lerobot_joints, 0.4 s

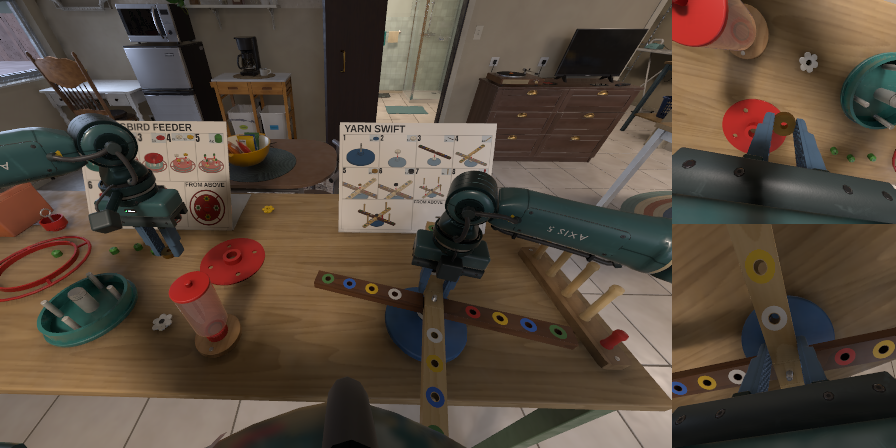R joints 79 46 -83 112 -98 91 -101, 419 -174 944, 1 0 -100, -24 -97 0, 31. L joints 111 65 -111 105 -82 87 38, 439 334 1010, 0 0 -100, 0 100 0, 25. Torso joints 414. Base. Camera 115 3 1352, 77 3 -64, 4 -100 0
{"right_j1.pos": 78.7, "right_j2.pos": 46.3, "right_j3.pos": -83.2, "right_j4.pos": 112.2, "right_j5.pos": -98.0, "right_j6.pos": 91.3, "right_j7.pos": -100.7, "right_grip.pos": 28, "left_j1.pos": 110.7, "left_j2.pos": 64.9, "left_j3.pos": -110.5, "left_j4.pos": 104.6, "left_j5.pos": -82.0, "left_j6.pos": 86.5, "left_j7.pos": 37.8, "left_grip.pos": 23, "t1.pos": 413.7, "forward.pos": 0.0, "left.pos": 0.0, "turn_left.pos": 0.0}

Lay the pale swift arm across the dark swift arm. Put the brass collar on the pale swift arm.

{"right_j1.pos": 78.2, "right_j2.pos": 46.3, "right_j3.pos": -84.5, "right_j4.pos": 112.0, "right_j5.pos": -98.9, "right_j6.pos": 89.9, "right_j7.pos": -100.8, "right_grip.pos": 0, "left_j1.pos": 110.7, "left_j2.pos": 64.9, "left_j3.pos": -110.5, "left_j4.pos": 104.6, "left_j5.pos": -82.0, "left_j6.pos": 86.6, "left_j7.pos": 37.8, "left_grip.pos": 0, "t1.pos": 413.5, "forward.pos": 0.0, "left.pos": 0.0, "turn_left.pos": 0.0}
